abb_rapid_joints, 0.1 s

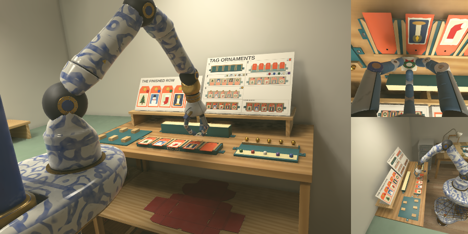R joints 34 40 19 101 -17 28 -67, 566 -164 915, 24 -1 -97, 48 87 11, 26, tips 0 -23 146, 19 13 146, -15 9 144. Torso joints 585. Base. Camera -402 -580 1248, 85 46 -24, 46 -89 -9
MoveAbsJ [34.3,40.4,19.2,101.4,-17.5,27.8,-66.9], vmax, fine, tool0;
g_MoveTo 26.0;
Set_thumb [0.0,-22.7,145.9];
Set_index [18.6,13.0,146.1];
Set_middle [-15.3,8.7,144.4];
Set_torso [584.7];
Set_base [0.0,0.0,0.0];

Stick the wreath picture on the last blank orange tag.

MoveAbsJ [40.0,39.6,19.9,104.2,-17.8,28.7,-71.9], vmax, fine, tool0;
g_MoveTo 22.5;
Set_thumb [0.0,-20.2,145.1];
Set_index [16.5,9.6,144.6];
Set_middle [-15.4,8.7,144.4];
